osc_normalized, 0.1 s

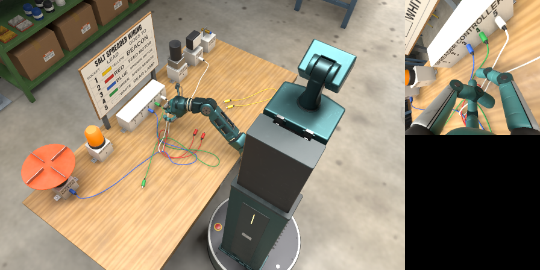R 33 593 90, -17 67 -72, 33 -65 -69, 24, tips 0 29 106, 14 8 152, -14 8 152. Base. Camera -668 -98 1320, 47 32 -83, 57 -83 0

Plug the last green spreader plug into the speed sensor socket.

[-0.130, -0.049, -0.001, -0.001, -0.047, 0.160, 0.67, 0.000, 0.000, 0.000, 0.000, 0.000, 0.000, 0.000, 0.000, 0.000, 0.000, 0.000, 0.000]
